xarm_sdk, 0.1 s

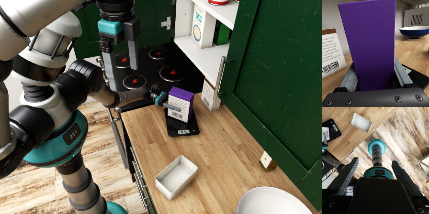R 274 48 1547, 0 0 -100, 0 -100 0, 80. L 267 549 1014, 100 -9 0, -9 -100 0, 54. Camera 525 -325 1862, -29 67 -69, 92 40 1
right.set_servo_cartesian([273.7, 48.3, 1546.9, -179.8, -0.1, 0.0])
right.set_gripper_position(850)
left.set_servo_cartesian([266.9, 549.2, 1013.6, 107.6, -89.7, 67.2])
left.set_gripper_position(575)

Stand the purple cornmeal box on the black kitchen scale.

right.set_servo_cartesian([273.4, 47.7, 1547.0, -179.8, -0.1, 0.0])
left.set_servo_cartesian([266.2, 549.1, 1008.8, 86.5, -89.7, 88.3])
left.set_gripper_position(513)
